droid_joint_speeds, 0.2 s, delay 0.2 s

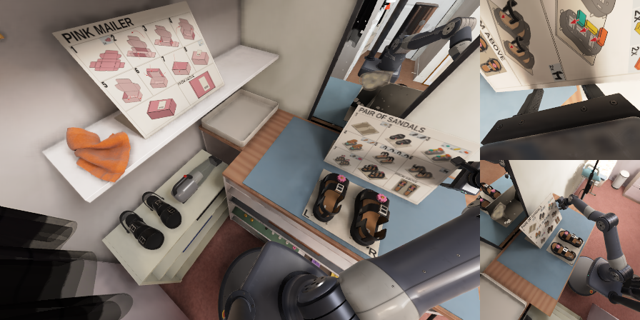R joints 29 66 38 28 42 46, 767 -312 143, 66 -1 -75, 75 -1 66, 72. Torso joints 511. Base. Camera 2 194 708, 48 34 -80, 58 -82 0

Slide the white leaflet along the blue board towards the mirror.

[-0.28, -0.24, 0.47, -0.09, -0.32, 0.23, 0.34, 0.000, 0.000, 0.000, 0.00]
